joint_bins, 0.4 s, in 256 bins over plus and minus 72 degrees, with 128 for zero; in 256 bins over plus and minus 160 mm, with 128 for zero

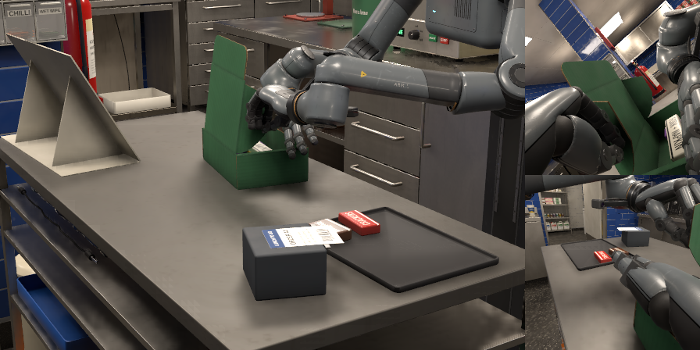R joints 22 21 -35 96 77 -63 -10, 466 71 898, -44 45 -78, 55 82 17, 28, tips 58 103 74, 33 142 97, 6 153 101, -22 146 95. L joints 25 39 -15 85 113 -58 -71, 617 129 982, 23 -62 -75, -25 71 -66, 0, tips 16 -41 123, 24 -52 124, 6 -51 124, -13 -52 121. Torso joints 728. Base. Camera 1141 1724 1404, -29 -91 -30, -95 31 -1

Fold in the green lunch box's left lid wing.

128 128 128 128 128 128 128 72 128 128 128 128 128 128 128 128 128 128 127 129 121 133 116 155 100 167 163 0 128 128 128 128 128 128 128 128 128 128 128 128 128 128 128 128
